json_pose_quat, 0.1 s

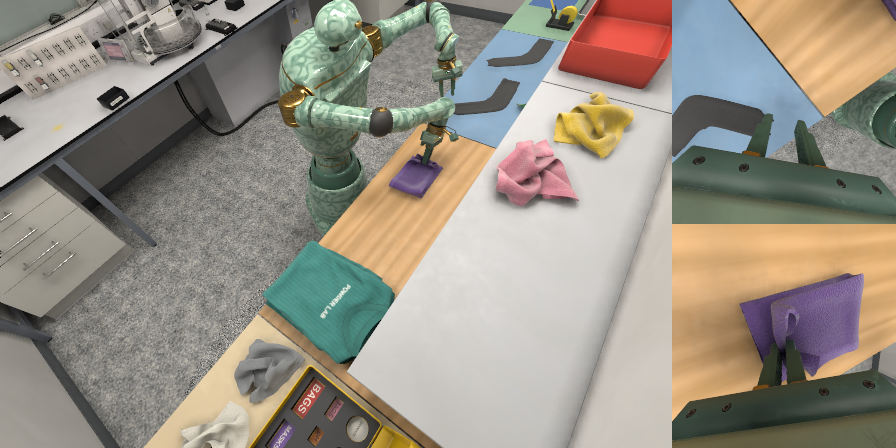R 501 18 41, 0 -40 -92, 0 -92 40, 8. L 436 303 153, 17 1 -98, -81 -57 -15, 32. Base. Camera 883 -903 1054, -41 39 -82, 80 59 -12
{"right": {"position": [0.501, 0.018, 0.041], "rotation": [0.204, 0.979, -0.001, -0.001], "gripper": 0.008}, "left": {"position": [0.436, 0.303, 0.153], "rotation": [0.043, -0.883, 0.460, -0.076], "gripper": 0.032}, "base": [0.000, 0.000, 0.000]}

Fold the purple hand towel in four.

{"right": {"position": [0.502, 0.018, 0.041], "rotation": [0.209, 0.978, -0.001, -0.001], "gripper": 0.038}, "left": {"position": [0.435, 0.303, 0.153]}}
